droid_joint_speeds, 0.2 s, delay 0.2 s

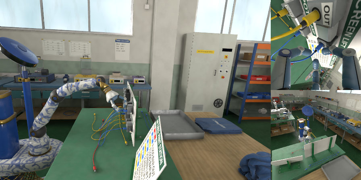R joints 15 25 13 50 -32 64 52, 682 -186 248, 59 -46 -67, 33 -61 72, 29, tips 0 -21 133, 23 13 134, -18 11 132. Torso joints 298. Base. Camera 627 -1219 647, 13 96 -24, 99 -12 4

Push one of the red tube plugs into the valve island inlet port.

[0.07, -0.05, 0.30, -0.07, 0.45, 0.68, -0.84, 0.81, 0.000, 0.000, 0.000, -0.005, -0.002, -0.003, 0.000, 0.000, 0.000, 0.000, 0.000, 0.000, 0.00]
